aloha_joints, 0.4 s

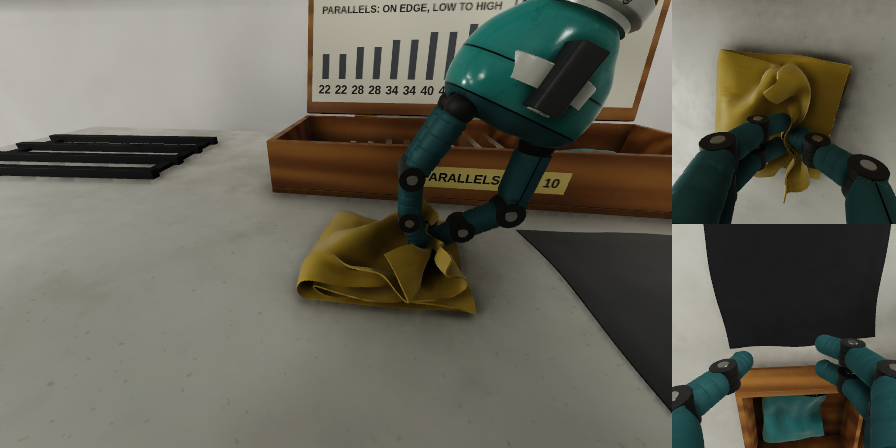R joints 117 93 -90 116 109 -84 -44, 423 -313 154, 0 3 -100, 0 100 3, 51, tips 0 -34 145, 12 34 147, -12 34 146. L joints 129 16 -106 88 -67 81 -1, 396 -33 38, 1 37 -93, 1 -93 -37, 0, tips 0 12 145, 12 -3 147, -12 -4 146. Torso joints 440. Base. Head 8 30. Camera 194 13 154, 86 12 -50, 14 -99 0
[2.253, 0.280, -1.850, 1.534, -1.177, 1.410, -0.023, 0.00, 0.000, 0.012, 0.145, 0.012, -0.003, 0.147, -0.012, -0.004, 0.146, 2.039, 1.628, -1.578, 2.021, 1.896, -1.466, -0.776, 0.40, 0.000, -0.034, 0.145, 0.012, 0.034, 0.147, -0.012, 0.034, 0.146, 0.440, 0.000, 0.000, 0.000, 0.141, 0.523]

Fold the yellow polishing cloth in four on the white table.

[2.254, 0.278, -1.847, 1.529, -1.175, 1.414, -0.026, 0.42, 0.000, 0.035, 0.146, 0.012, -0.034, 0.147, -0.012, -0.034, 0.147, 2.039, 1.627, -1.578, 2.021, 1.896, -1.466, -0.776, 0.41, 0.000, -0.035, 0.145, 0.012, 0.033, 0.147, -0.012, 0.034, 0.146, 0.440, 0.000, 0.000, 0.000, 0.141, 0.523]
